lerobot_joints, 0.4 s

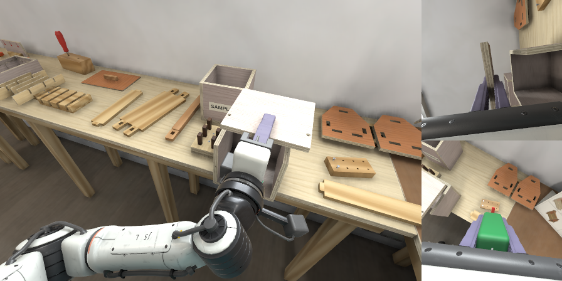R joints 141 76 -104 100 99 -102 25, 442 -431 346, 39 0 -92, 0 -100 0, 42. L joints 43 8 -77 119 -34 -74 -25, 487 -119 232, 92 -40 0, 0 0 -100, 12. Torso joints 372. Base. Head 0 43. Camera 153 0 496, 73 0 -68, 0 -100 0
{"right_j1.pos": 140.7, "right_j2.pos": 75.7, "right_j3.pos": -103.5, "right_j4.pos": 100.5, "right_j5.pos": 99.1, "right_j6.pos": -101.8, "right_j7.pos": 24.9, "right_grip.pos": 33, "left_j1.pos": 43.3, "left_j2.pos": 8.0, "left_j3.pos": -76.7, "left_j4.pos": 118.9, "left_j5.pos": -34.1, "left_j6.pos": -74.0, "left_j7.pos": -24.6, "left_grip.pos": 9, "t1.pos": 372.0, "forward.pos": 0.0, "left.pos": 0.0, "turn_left.pos": 0.0, "pan.pos": 0.0, "tilt.pos": 43.0}

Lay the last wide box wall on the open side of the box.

{"right_j1.pos": 140.8, "right_j2.pos": 75.7, "right_j3.pos": -103.4, "right_j4.pos": 100.5, "right_j5.pos": 99.2, "right_j6.pos": -102.0, "right_j7.pos": 24.9, "right_grip.pos": 25, "left_j1.pos": 41.8, "left_j2.pos": 9.5, "left_j3.pos": -76.8, "left_j4.pos": 115.7, "left_j5.pos": -36.8, "left_j6.pos": -71.0, "left_j7.pos": -21.2, "left_grip.pos": 0, "t1.pos": 372.1, "forward.pos": 0.0, "left.pos": 0.0, "turn_left.pos": 0.0, "pan.pos": 0.2, "tilt.pos": 43.0}
